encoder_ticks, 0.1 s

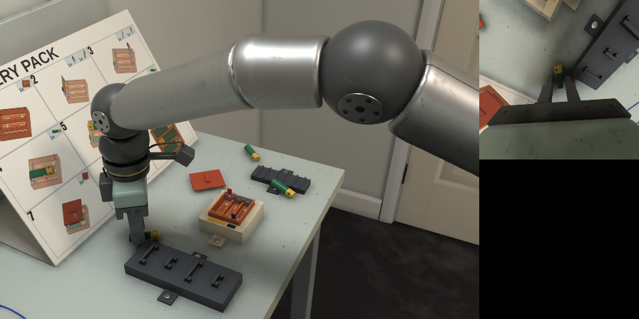R joints -22 58 -27 65 26 63 138, 697 95 821, 0 0 -100, -60 80 0, 24. Torso joints 451. Camera 272 576 1387, 37 -74 -57, -90 -44 0
1796,2704,1737,2786,2343,2768,3613,24,451

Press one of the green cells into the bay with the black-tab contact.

1796,2705,1737,2788,2344,2764,3613,24,451
